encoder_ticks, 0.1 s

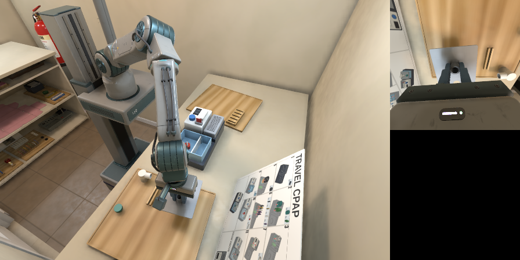R joints 13 59 -39 76 39 59 22, 574 -353 96, 0 0 -100, -99 -17 0, 21. Torso joints 536. Base. Camera 749 -572 679, -32 63 -71, 90 43 -2
2195,2719,1608,2910,2493,2714,2301,21,536,0,0,2048

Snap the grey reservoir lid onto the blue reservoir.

2166,2658,1628,2977,2454,2693,2191,15,536,0,0,2048
